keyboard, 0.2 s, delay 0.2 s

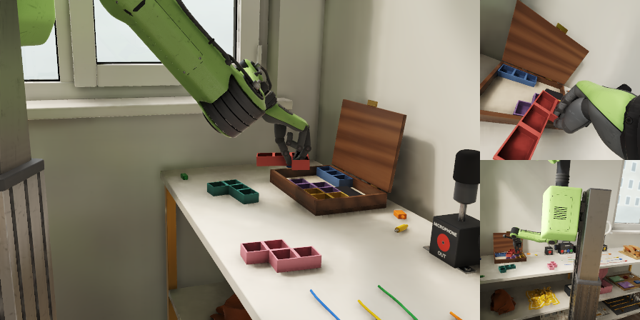R 129 293 1136, 7 100 0, 100 -7 -6, 0, tips 15 40 124, 23 53 125, 6 53 125, -10 43 56. Base. Camera 1154, 0 25 97, 100 -2 0

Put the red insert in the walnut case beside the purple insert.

> d11 f11 w25 q4 j2
